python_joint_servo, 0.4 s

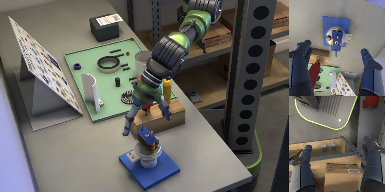R joints 20 -11 38 -22 -58 -30, 116 -245 656, 6 15 -99, 91 40 12, 126, tips 0 -75 146, 12 74 147, -12 74 147. L joints 68 19 83 25 -67 143, 341 730 1054, 4 3 -100, 83 55 5, 126, tips 0 73 146, 12 -72 147, -12 -72 147. Torso joints 839. Base. Camera 298 1639 1902, 4 -77 -63, -100 -1 -4
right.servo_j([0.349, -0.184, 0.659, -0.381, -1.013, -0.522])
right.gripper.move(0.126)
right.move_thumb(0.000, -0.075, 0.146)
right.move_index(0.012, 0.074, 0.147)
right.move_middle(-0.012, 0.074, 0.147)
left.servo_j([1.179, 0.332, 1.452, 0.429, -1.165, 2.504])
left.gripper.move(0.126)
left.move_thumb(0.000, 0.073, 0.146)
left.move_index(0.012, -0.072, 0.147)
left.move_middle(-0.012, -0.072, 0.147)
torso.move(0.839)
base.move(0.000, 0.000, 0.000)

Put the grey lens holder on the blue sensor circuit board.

left.servo_j([1.179, 0.336, 1.484, 0.423, -1.196, 2.520])
left.gripper.move(0.091)
left.move_thumb(0.000, 0.053, 0.146)
left.move_index(0.012, -0.051, 0.147)
left.move_middle(-0.012, -0.051, 0.147)
